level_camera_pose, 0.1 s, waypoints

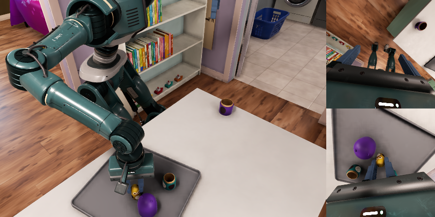R -88 608 382, -1 100 0, -100 -1 -10, 22. L 212 339 1040, 0 100 0, -28 0 -96, 110. Base. Camera 660, -1 64 77, 100 1 0
R478652345499600500400499490022 L553585510500600500472500404110 B500500500

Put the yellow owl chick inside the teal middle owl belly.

R478649346499600500401499490000
